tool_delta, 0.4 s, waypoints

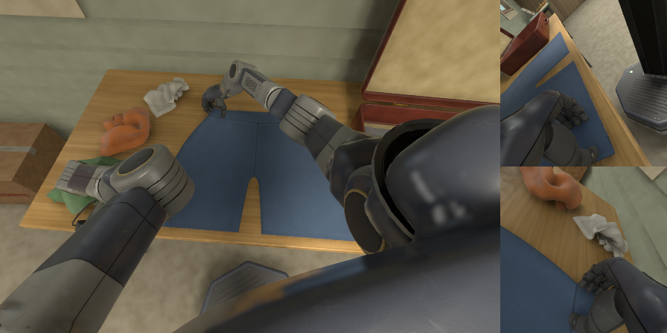R -130 672 616, 0 100 0, -90 0 44, 40, tips 15 19 124, 21 74 125, 4 74 125, -12 75 122, -28 77 109. L -275 679 216, 1 100 0, -100 1 6, 40, tips 15 -19 124, 21 -75 125, 4 -75 125, -12 -75 122, -28 -77 109. Base. Head -29 60. Camera 1500, 0 87 49, 100 0 0

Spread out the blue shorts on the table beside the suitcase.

R500500502500500500501t500500500i500500500m500500500r500500500l500501500 L500500504500500500501t500500500i500500500m500500500r500500500l500500500 B500500500 E500500
